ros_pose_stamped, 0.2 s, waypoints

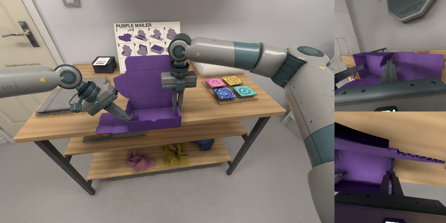R 602 -129 44, 0 0 -100, -3 -100 0, 9. L 568 78 34, -2 -57 -82, 2 82 -57, 0. Base. Camera 138 -12 460, 73 -12 -67, -16 -99 0
right_pose: {position: {x: 0.6020, y: -0.1290, z: 0.0440}, orientation: {x: 1.000, y: -0.014, z: -0.002, w: 0.000}}
right_gripper: {position: 0.0085}
left_pose: {position: {x: 0.5682, y: 0.0783, z: 0.0339}, orientation: {x: -0.012, y: -0.954, z: 0.299, w: 0.006}}
left_gripper: {position: 0.0000}
base: {forward: 0.0000, left: 0.0000, turn_left: 0.000}

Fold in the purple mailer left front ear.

right_pose: {position: {x: 0.6019, y: -0.1288, z: 0.0430}, orientation: {x: 1.000, y: -0.011, z: 0.001, w: 0.000}}
right_gripper: {position: 0.0000}
left_pose: {position: {x: 0.5527, y: 0.0498, z: 0.0308}, orientation: {x: -0.027, y: -0.953, z: 0.299, w: 0.048}}
